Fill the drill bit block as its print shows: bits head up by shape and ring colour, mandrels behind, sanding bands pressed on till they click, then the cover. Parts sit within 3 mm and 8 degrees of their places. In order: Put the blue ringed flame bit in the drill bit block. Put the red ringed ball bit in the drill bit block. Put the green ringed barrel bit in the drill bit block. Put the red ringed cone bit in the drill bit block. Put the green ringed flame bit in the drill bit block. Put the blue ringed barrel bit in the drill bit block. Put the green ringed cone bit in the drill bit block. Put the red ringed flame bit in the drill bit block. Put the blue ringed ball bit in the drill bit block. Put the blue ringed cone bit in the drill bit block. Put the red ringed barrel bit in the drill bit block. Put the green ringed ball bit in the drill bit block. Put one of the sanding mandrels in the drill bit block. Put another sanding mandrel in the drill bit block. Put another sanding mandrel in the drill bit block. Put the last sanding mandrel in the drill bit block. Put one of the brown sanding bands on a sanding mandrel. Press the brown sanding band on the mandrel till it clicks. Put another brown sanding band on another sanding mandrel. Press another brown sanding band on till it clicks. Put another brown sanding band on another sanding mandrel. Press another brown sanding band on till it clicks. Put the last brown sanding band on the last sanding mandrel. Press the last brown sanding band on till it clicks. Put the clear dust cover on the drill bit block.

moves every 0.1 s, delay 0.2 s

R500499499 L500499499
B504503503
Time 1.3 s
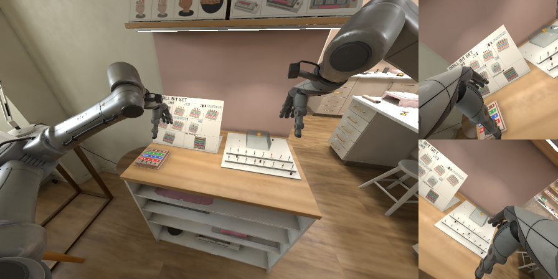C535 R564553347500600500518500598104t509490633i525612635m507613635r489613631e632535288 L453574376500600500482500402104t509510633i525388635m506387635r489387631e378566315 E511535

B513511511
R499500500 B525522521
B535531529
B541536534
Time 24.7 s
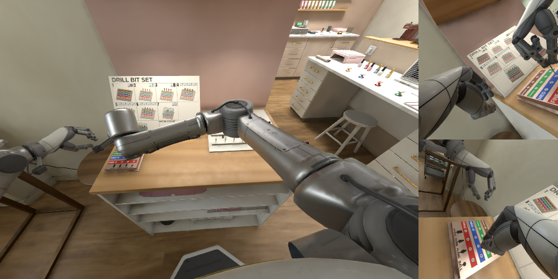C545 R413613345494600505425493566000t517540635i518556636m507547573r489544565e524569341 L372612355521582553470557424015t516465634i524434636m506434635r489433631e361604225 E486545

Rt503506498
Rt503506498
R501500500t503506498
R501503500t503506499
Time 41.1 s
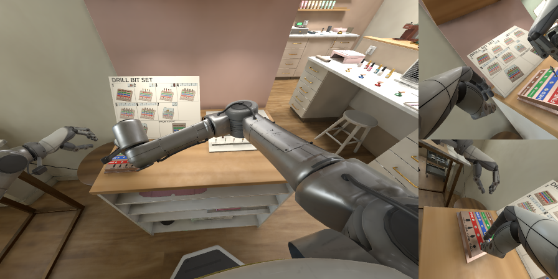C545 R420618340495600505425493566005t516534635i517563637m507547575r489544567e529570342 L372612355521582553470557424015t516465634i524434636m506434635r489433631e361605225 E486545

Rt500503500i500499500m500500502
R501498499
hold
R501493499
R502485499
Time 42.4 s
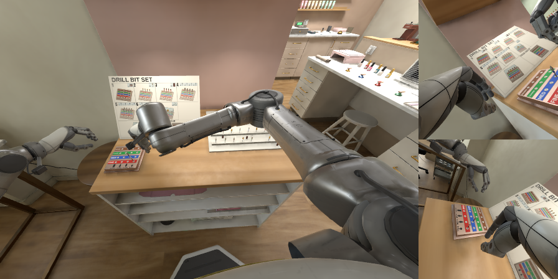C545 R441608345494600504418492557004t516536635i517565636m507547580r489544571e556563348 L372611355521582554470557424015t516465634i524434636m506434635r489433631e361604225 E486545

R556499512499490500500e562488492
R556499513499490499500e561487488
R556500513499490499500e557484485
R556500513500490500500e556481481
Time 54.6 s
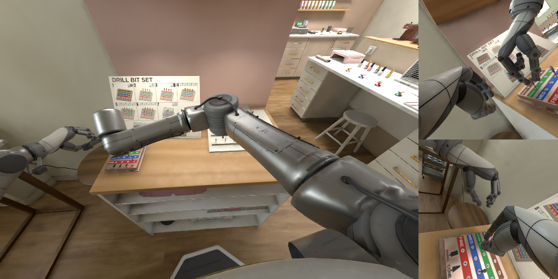C545 R400617350495600505425493566000t516538635i518561636m507547575r489545566e512562337 L372612355521582553470557424015t516465634i524434636m506434635r489433631e361605225 E486545

Rt500499500m500500502r500499503
Rm500500502r500499504
Rm500500502
Rm500500502r500500502
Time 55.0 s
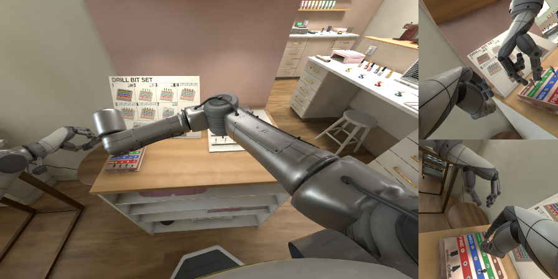C545 R400617350495600505425493566005t516535635i517565636m507548576r489544569e512562337 L372612355521582553470557424015t516465634i524434636m506434635r489433631e361605225 E486545

R502493500m499500502
R503484500m499500502
R513479501500499500500e510486507
R530480503500496500500m500500501e529485515
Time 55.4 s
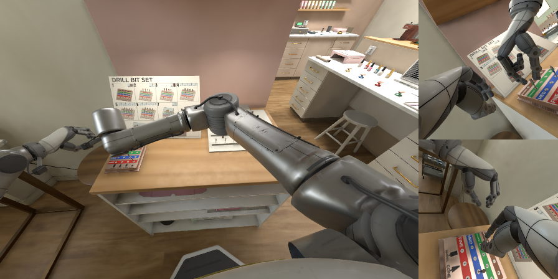C545 R401614351495600505425493566004t516536635i517566636m506547579r489544571e513561337 L372612355521582553470557424015t516465634i524434636m506434635r489433631e361605225 E486545

R546486507500493500500
R555493508499492500500
R559498509499491500500
R560499508499491500500e559497513
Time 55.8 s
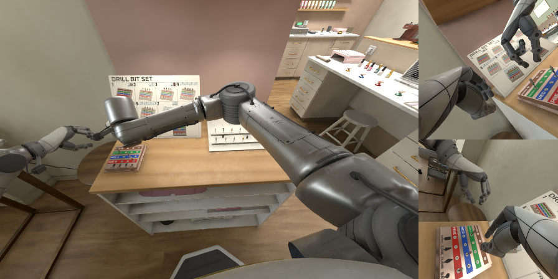C545 R416608353494600505420492560004t516536635i517566636m506547580r489544571e529556345 L372611355521582554470557424015t516465634i524434636m506434635r489433631e361604225 E486545

R559499508500490499500e561494508
R559500508500489499500e561493504
R560499509499489499500e562492500
R560502508499489499500e559490497
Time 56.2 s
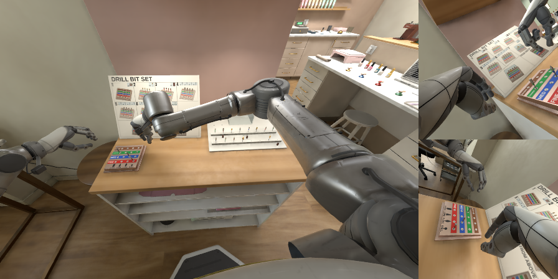C545 R440609357493600504413492548004t516536635i517566636m506547580r489544571e555556348 L372612355521582554470558424015t516465634i524434636m506434635r489433631e361605225 E486545

R559499509499489500500e558485493 Le499500503
R560500508499489500500
R560498509499489500500
R560501508500488499500
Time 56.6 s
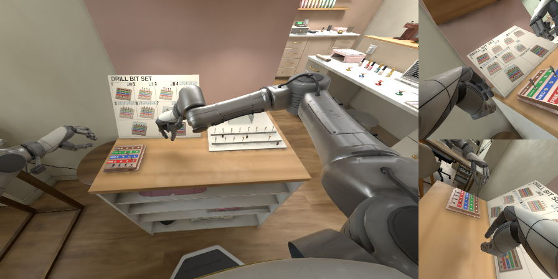C545 R463608360493600503406492534004t516536635i517566636m506547580r489544571e580550346 L372611355521582554470557424015t516465634i524434636m506434635r489433631e361604225 E486545

R559499509500488499500
R559499508499489499500
R559499509499490500500e538477478
R560500508499490500500
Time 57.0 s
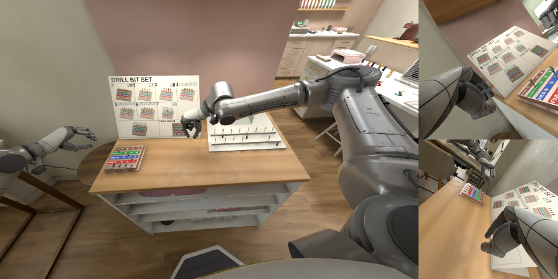C545 R487608364493600502402493518004t516536635i517566636m506547580r489544571e599542338 L371611355521582554470557424015t516465634i524434636m506434635r489433631e360604225 E486545

R560500508500490499500
R559499508500490499500
R558499509499491499500
R556500508499492500500
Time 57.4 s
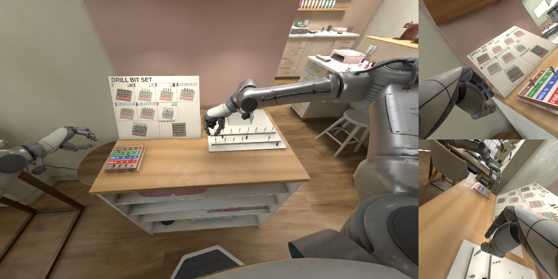C545 R511608367493600501400493504004t516536635i517566636m506547580r489544571e614537328 L371611355521582554470557424015t516465634i524434636m506434635r489433631e360604225 E486545

R547503507499493500500e517502485
R534506504500495499500
R519506503500497499500
R508503501
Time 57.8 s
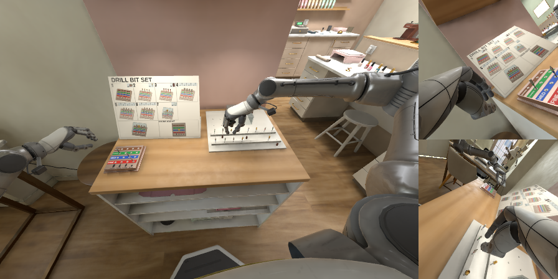C545 R529609370492600500400492495004t516536635i517566636m506547580r489544571e622538320 L371611355521582553470557424015t516465634i524434636m506434635r489433631e360604225 E486545

hold
hold
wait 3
R500500499
hold
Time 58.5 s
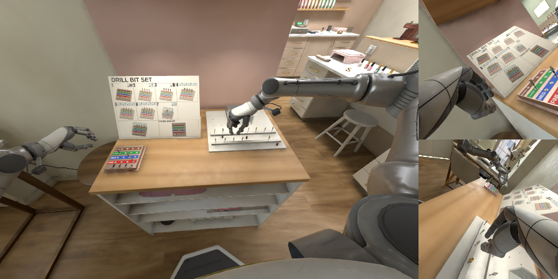C545 R531611371493600500400493494004t516536635i517566636m506547580r489544571e623538320 L371611355521582553470557424015t516465634i524434636m506434635r489433631e360604225 E486545

hold
R500499499
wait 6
R499506496
R498513494t500499500i500501500
R499516495
R499515497
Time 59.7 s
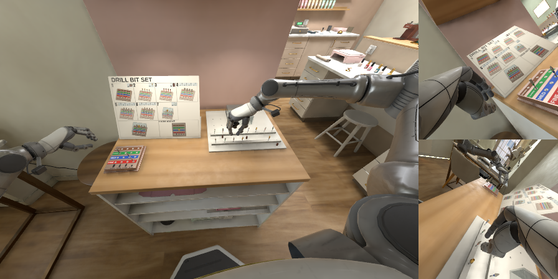C545 R531613370493600499400493494005t516536635i517566636m506547580r489544571e623539320 L371611355521582553470557424015t516465634i524434636m506434635r489433631e360604225 E486545

R500510498
hold
hold
hold
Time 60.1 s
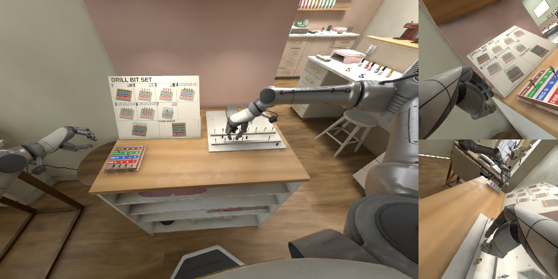C545 R531618369493600500400493494006t516535635i517566636m506548580r489544571e623541321 L371611355521582553470557424015t516465634i524434636m506434635r489433631e360604225 E486545

Rt501505500i501495500
Rt501506500i501493500
Rt501506500i500493500
Rt501506500i500493499
Rt500504500
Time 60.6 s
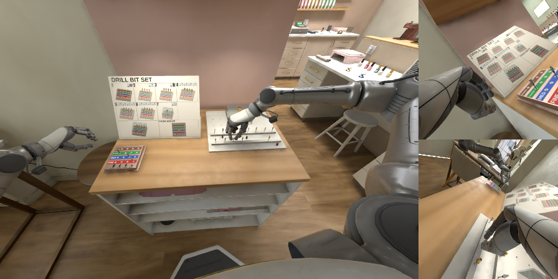C545 R531618369493600500400493494000t517540635i518560636m506547580r489544571e623541321 L371611355521582553470557424015t516465634i524434636m506434635r489433631e360604225 E486545

Rt500505498i501493498m500500499r500500499
Rm500500497r500500497
Rt500505498i501494498m500500496
Rt500505498i501495498r500500497
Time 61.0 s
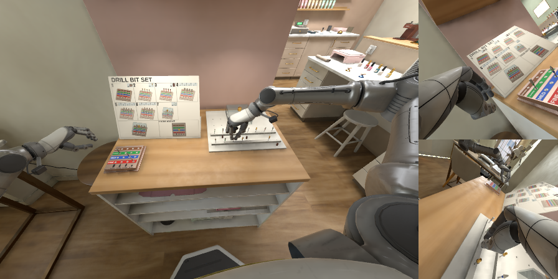C545 R531617369493600500400493494000t517541635i517558636m506548579r489544570e623541321 L371611355521582553470557424015t516465634i524434636m506434635r489433631e360604225 E486545

R500496499m500500497r500501497
R500490499
R500481499
R499472498
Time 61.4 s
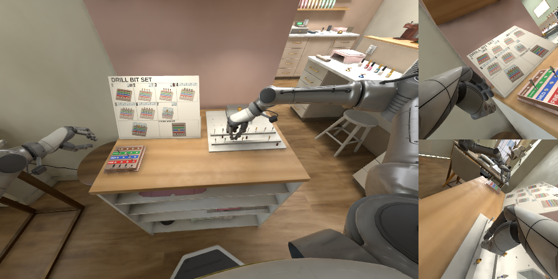C545 R530616369493600500400493494000t517541634i518558636m507548574r489545566e623541321 L371611355521582553470557424015t516465634i524434636m506434635r489433631e360604225 E486545

R488470496500501500500
R470474492500504500500e488486509
R455484488500507500500
R448492486500508500500
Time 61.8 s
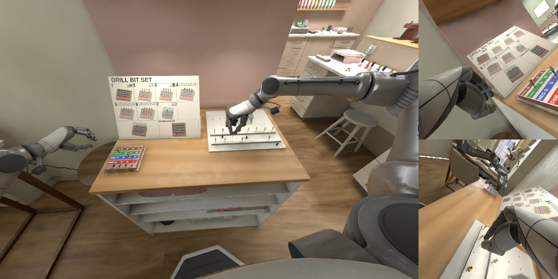C545 R525605368493600500400493496000t517541634i518558636m507548574r489545566e621536321 L371611355521582553470557424015t516465634i524434636m506434635r489433631e360604225 E486545

R446498486500509500500
R445499485500510501500
R444499484501510501500
R445500484501510501500
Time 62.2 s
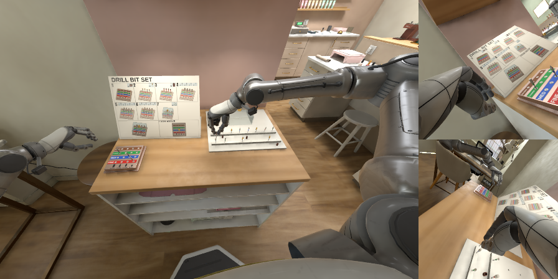C545 R503603362494600500401494509000t517541634i518558636m507548574r489545566e611534330 L371611355521582553470557424015t516465634i524434636m506434635r489433631e360604225 E486545

R445500485501511501500
R445500486500512501500e458519524
R445500485500512501500e452521523
R445500485501512501500e447520520
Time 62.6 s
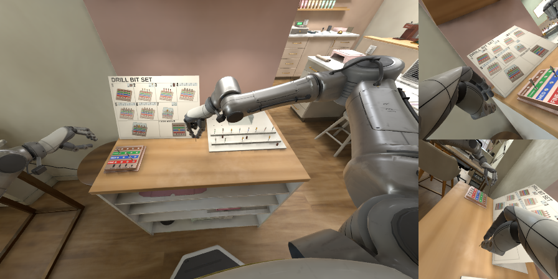C545 R480603357494600501403494524000t517541634i518558636m507548574r489545566e595540340 L371611355521582553470557424015t516465634i524434636m506434635r489433631e360604225 E486545

R445500485501512501500
R445500486501512501500
R445498486501511501500
R446500486501511501500
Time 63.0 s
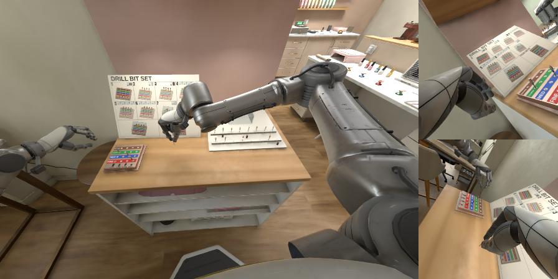C545 R457602351494600502409494540000t517541634i518558636m507548574r489545566e572545347 L372610355521582553470557424015t516465634i524434636m506434635r489433631e360604225 E486545

R445499486501511501500
R445499486501511501500e435506498
R445499485500510501500
R446500485500510500500
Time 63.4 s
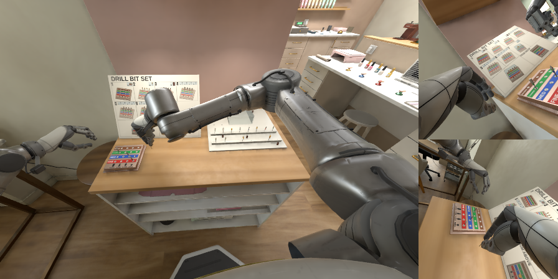C545 R434602345494600503416493554000t517541634i518558636m507548574r489545566e547549348 L372610355521582553470557424015t516465634i524434636m506434635r489433631e361604225 E486545

R448504486501509500500
R452509487501508501500e444510482
R464516490501506501500e459512484 Le501499502
R480520494
